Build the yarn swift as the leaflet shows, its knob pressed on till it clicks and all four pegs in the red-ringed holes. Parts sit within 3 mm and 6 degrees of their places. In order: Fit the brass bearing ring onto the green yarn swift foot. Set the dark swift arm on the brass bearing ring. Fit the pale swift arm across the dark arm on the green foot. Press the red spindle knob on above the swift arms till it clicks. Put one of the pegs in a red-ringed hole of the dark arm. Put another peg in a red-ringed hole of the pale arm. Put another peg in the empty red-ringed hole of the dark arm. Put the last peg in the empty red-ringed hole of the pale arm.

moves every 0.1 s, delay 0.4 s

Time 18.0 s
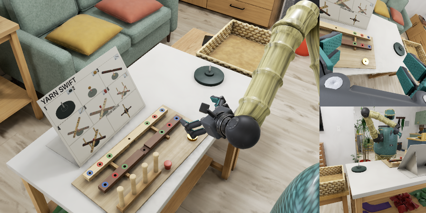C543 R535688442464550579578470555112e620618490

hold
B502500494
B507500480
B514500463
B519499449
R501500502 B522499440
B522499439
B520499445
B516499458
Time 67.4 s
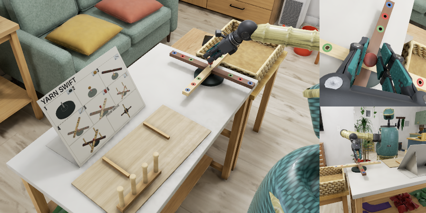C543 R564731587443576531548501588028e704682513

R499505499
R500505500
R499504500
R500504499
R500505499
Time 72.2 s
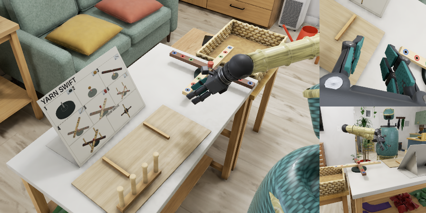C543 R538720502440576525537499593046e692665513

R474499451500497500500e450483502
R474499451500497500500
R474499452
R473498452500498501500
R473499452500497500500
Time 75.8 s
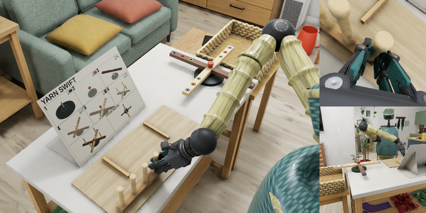C543 R502747437437576517526500596016e609661514

R505469530500502500500e538483503
R507476543500503500500e545489506
R508484551500504500500e547497508
R508490555500504500500e547503508
R509492556500504500500e545504506
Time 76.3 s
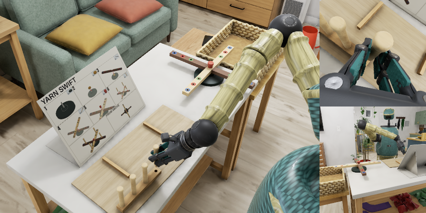C543 R503736443437576518528500596016e619654514

R509493556500504500500e541505505
R509495555501504500500e537506504
R509496555501504500500e533507502
R509496556500504500500e532508501
R509496556500504500500e529507501
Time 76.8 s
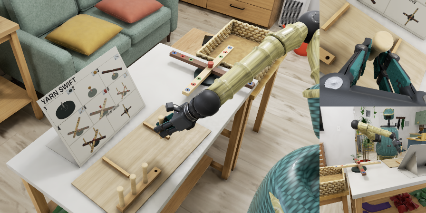C543 R507730472438576522534501594016e644655518

R509496556501505500500e526507501
R509496555501505500500
R509497556500504499500
R509496556500504500500
R509495556500504500500
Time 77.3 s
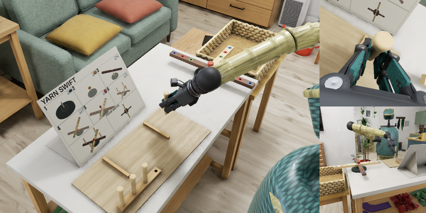C543 R512728503440575527541501591016e660659519

R510496555501504500500
R509496555501504500500e510509501
R509496555500504500500
R509496556500505500500
R509495556501505500500
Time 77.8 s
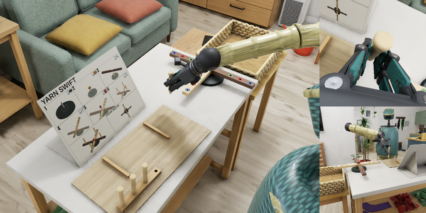C543 R518726533443576531548501588016e670662519

R509495555501504500500
R509496556501504500500
R509496556501504500500
R509496555500504500500
R509496554500504500500e491511505
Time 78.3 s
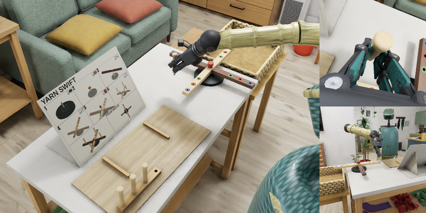C543 R523724563445576535554501584016e672665519

R508497553501505500500
R508500550501504500500
R506499540501503500500
R504500529501503500500
R502500518
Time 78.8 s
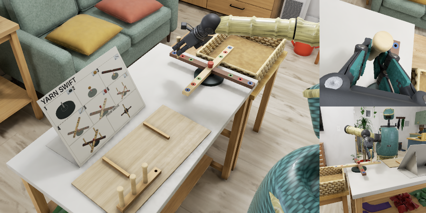C543 R527722590448576538559501581016e669669521

R501501510
R500502505
R500502503
hold
hold
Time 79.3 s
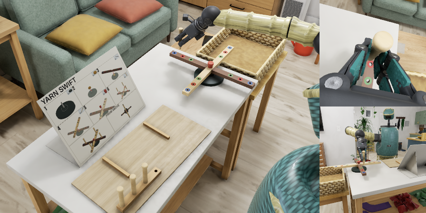C543 R530722608449576541563500578016e663673523

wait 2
R504504499
R508509498500501501500
R509514498
R507516499500500501500
R504514499
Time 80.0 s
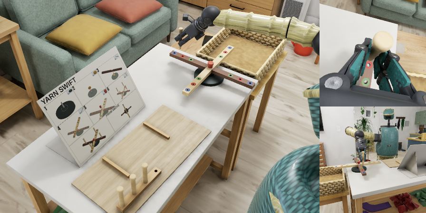C543 R530723609449576541563500578016e663673523

R501511499
R500510499
R499511499
R500512500
R500511500
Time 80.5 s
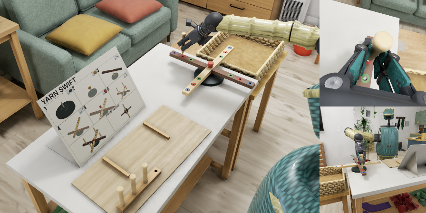C543 R534731608449575541563501577016e667676523

R500506500
R500501499
hold
hold
R499502500
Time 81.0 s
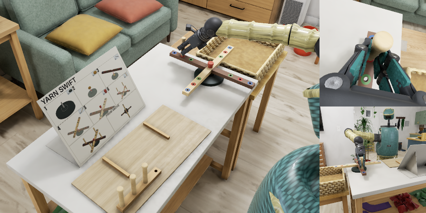C543 R534737608449575541563501577016e667678524

R499503500
R499503499
R500501499501500500522
hold
hold
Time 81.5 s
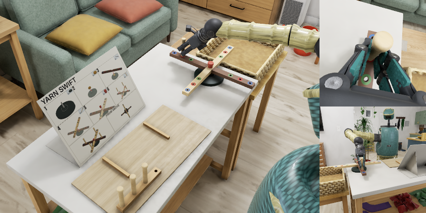C543 R534737608449575541563501577016e667678524

hold
R500498499
R505490495
R510481491
R516470486
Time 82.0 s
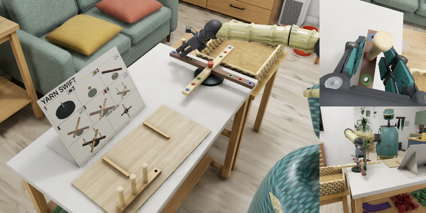C543 R534738608449575542563501577038e667679524

R519465482
R520461474
R519461467499499500500
R515465460
R510470454500498500500e527491489
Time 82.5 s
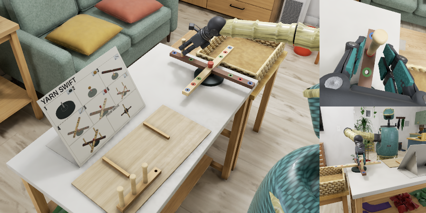C543 R539729604449575542563500577038e676673521

R504478449500497500500
R500484446499497499500
R495490444499497499500
R492494443499497500500
R491498443499496500500
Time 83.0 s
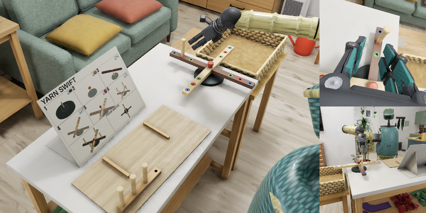C543 R547711584447574541562501579038e691667515

R489501444500496500500
R487503444500496499500
R485504444499496499500e492494501
R484504445499496500500e489495502
R485505446499497500500e487493502
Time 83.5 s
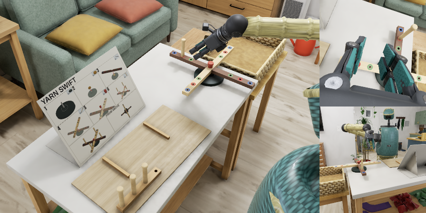C543 R545707554445575538557501582038e695663511

R484504445500497500500
R483504445500496500500
R482505446499496500500
R482505447499496500497
R481505447500496500500
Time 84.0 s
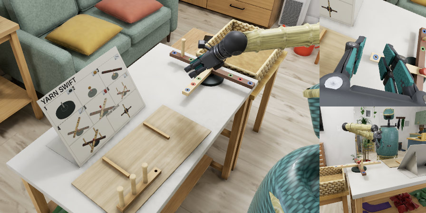C543 R537709525443575535553501585038e689658512

R480504447500496500500e466487503
R480504447500496500500e462489503
R479504448500496500500
R478504448499496500500
R477504449500496500500
